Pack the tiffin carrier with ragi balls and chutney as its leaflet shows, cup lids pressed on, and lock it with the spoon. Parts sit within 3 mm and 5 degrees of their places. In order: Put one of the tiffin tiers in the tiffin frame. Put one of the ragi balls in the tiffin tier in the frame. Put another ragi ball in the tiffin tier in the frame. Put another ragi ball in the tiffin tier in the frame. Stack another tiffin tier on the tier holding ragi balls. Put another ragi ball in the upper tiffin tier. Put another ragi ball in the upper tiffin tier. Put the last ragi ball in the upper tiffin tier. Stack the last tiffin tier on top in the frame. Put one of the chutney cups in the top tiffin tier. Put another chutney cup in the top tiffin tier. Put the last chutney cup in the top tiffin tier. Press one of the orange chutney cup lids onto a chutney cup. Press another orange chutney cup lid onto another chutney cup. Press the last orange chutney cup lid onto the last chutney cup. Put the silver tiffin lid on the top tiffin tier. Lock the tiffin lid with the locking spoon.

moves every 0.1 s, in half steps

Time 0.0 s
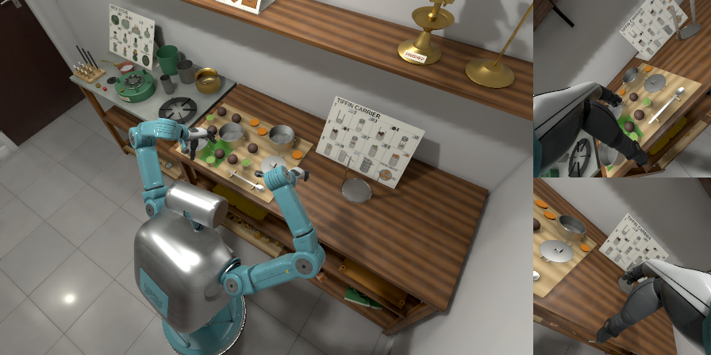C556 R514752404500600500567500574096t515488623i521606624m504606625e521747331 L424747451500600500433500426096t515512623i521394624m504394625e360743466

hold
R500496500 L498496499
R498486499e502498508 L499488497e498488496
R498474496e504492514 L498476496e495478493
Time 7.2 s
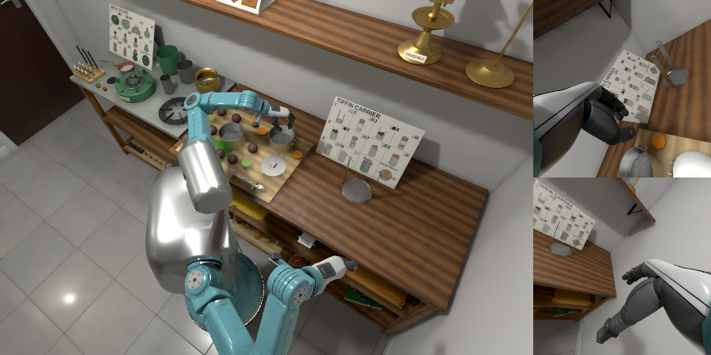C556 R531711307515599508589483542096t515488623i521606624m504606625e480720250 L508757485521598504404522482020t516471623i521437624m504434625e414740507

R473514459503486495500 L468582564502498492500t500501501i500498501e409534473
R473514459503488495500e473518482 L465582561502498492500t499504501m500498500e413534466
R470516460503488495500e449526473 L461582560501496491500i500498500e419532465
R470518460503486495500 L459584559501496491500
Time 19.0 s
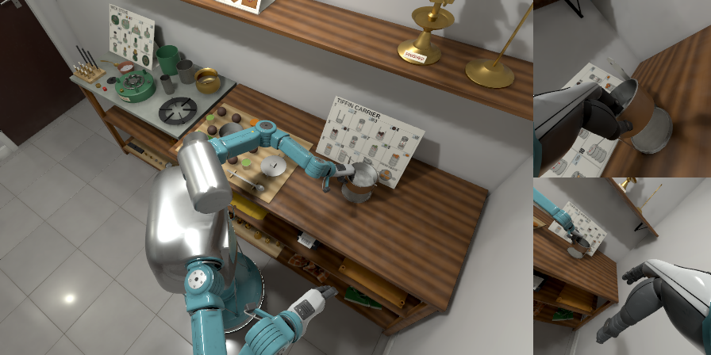C556 R519718291521597515578474557096t515488623i521606624m504606625e456732239 L576794435529595509409531472000t516462623i521451625m504449624e487758476

L500566500498502499500
L500550500
L500532500
L501516498
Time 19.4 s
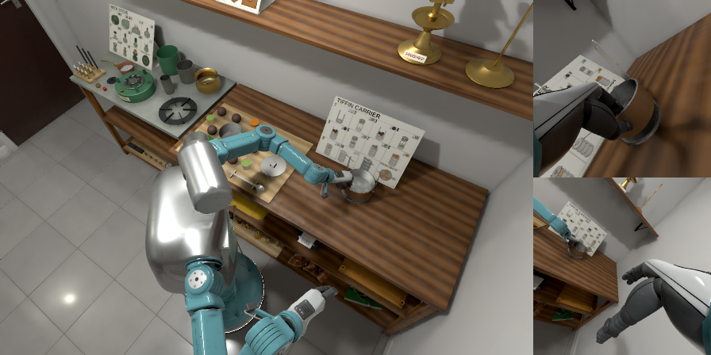C556 R519717291521597515578474557096t515488623i521606624m504606625e456732239 L576806435529595508409531472000t516462623i521451625m504449624e486763476

hold
hold
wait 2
L500506500
L498514499
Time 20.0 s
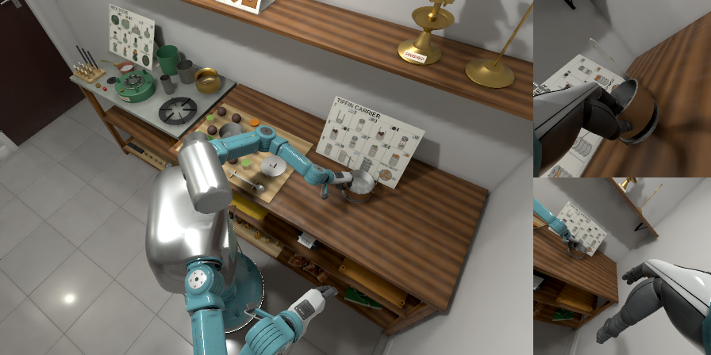C556 R519717291521597515578474557096t515488623i521606624m504606625e456732239 L576807435530595508409531472000t516462623i521451625m504449624e486764475

L496514495501498498500
L492508491501494498500
L485504482500492500500
L480502479500490500500
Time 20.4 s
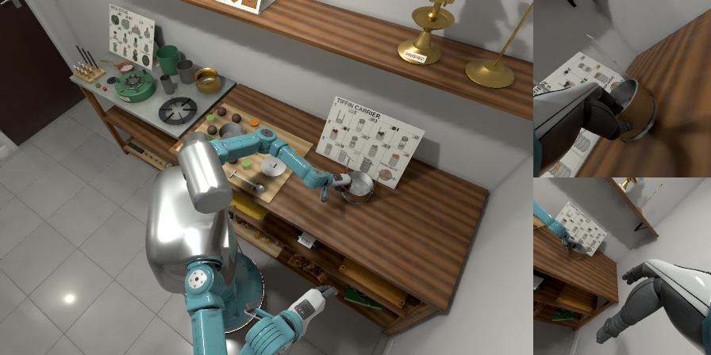C556 R519717291521597515578474557096t515488623i521606624m504606625e456732239 L575809434530595510410531469000t516462623i521451625m504449624e486766474

L478500478500488500500
L477500475500488500500e511502485
L478498474500488500500
L478498474500488500500
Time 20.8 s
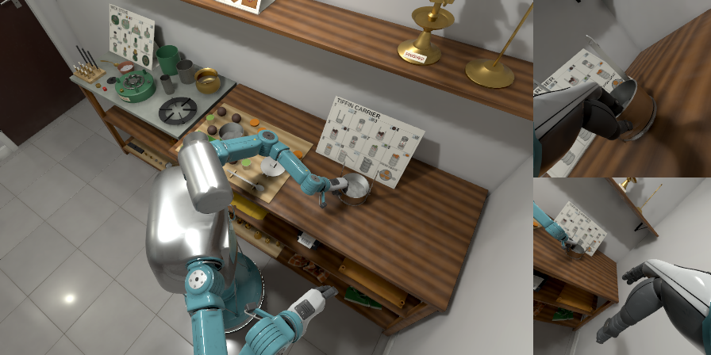C556 R519718291521597515578474557096t515488623i521606624m504606625e456732239 L571809430529595512413531462000t516462623i521450625m504449624e488767471

L478498474500488500500
L477500475500488500500
L477500475500488500500
L477500475500486500500
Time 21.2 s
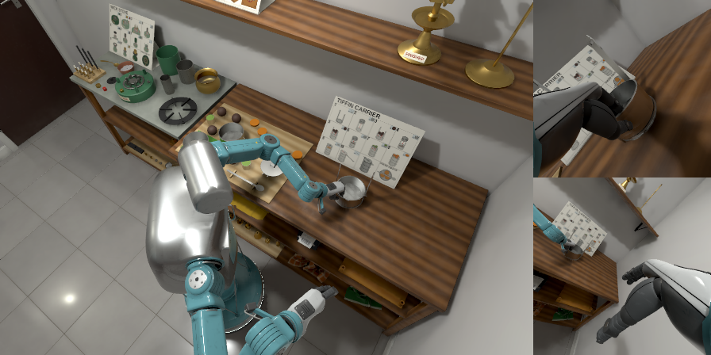C556 R519717291521597515578474557096t515488623i521606624m504606625e456732239 L566809425527595514417531454000t516462623i521450625m504449624e490769467

L478498474500486500500
L479498476500488500500
L479500476500488500500
L479498476503488499500
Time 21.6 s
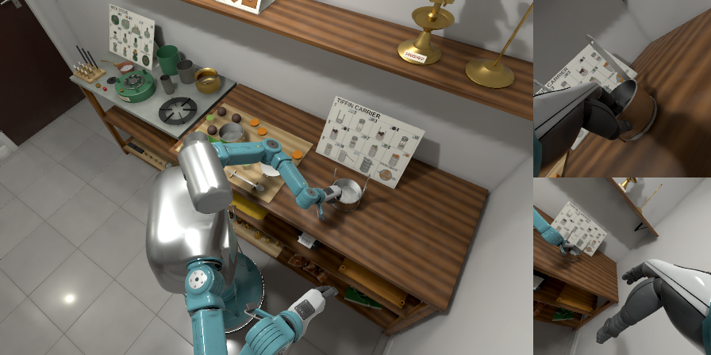C556 R519717291521597515578474557096t515488623i521606624m504606625e456732239 L562809420526595516422531446000t516462623i521451625m504449624e491771462

L485492482503492499500
L493488492500496500500
L498488499
L500494500500498500500
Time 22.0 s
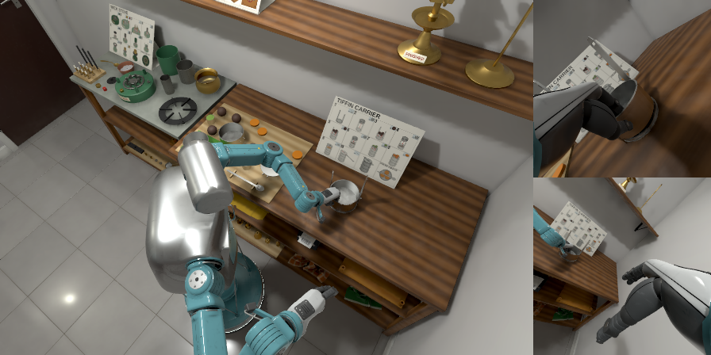C556 R519717291521597515578474557096t515488623i521606624m504606625e456732239 L560807418525595517424531443000t516462623i521451625m504449624e492771459

hold
hold
hold
L502500501503502499500
L503504502
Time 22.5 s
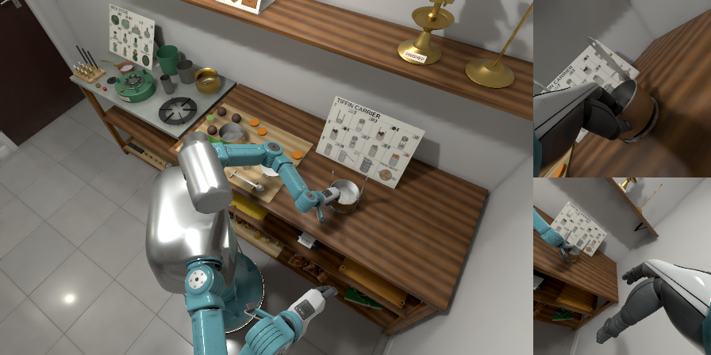C556 R519717291521597515578474557096t515488623i521606624m504606625e456732239 L560807418525595518424531443000t516462623i521451625m504449624e492771459

L502508501
L500512500
hold
hold
